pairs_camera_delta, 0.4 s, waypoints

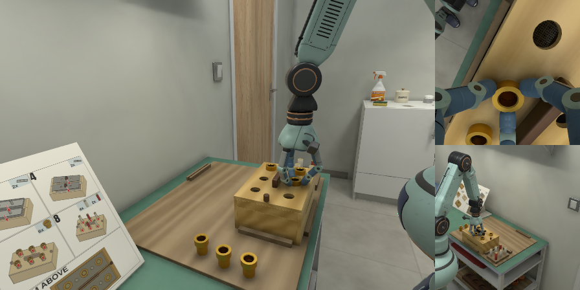R 204 88 622, 4 95 31, -88 -11 46, 29, tips 0 -21 146, 19 11 146, -20 12 146. Base. Camera 399, -5 -95 -30

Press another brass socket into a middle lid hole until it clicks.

position x=+0 y=-5 z=-2 grip=+25 thumb thumb_x=+0 thumb_y=-14 thumb_z=+0 index index_x=+11 index_y=+6 index_z=+0 middle middle_x=-10 middle_y=+6 middle_z=+0 | base forward=+0 left=+0 turn_left=+0.0
